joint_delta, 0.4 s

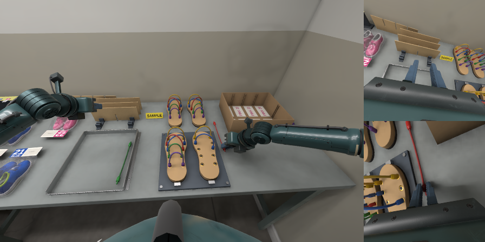R joints 77 57 -106 100 65 -34 -118, 514 -236 20, 43 29 -85, -4 -94 -34, 12. L joints 51 61 -47 109 43 -58 -136, 591 306 217, 80 -7 -60, -5 -100 5, 31. Torso joints 443. Base. Camera 113 -6 539, 75 -5 -66, -7 -100 0

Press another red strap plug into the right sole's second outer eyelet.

R491565484716283303658488 L489495515500498495494500 B500500500
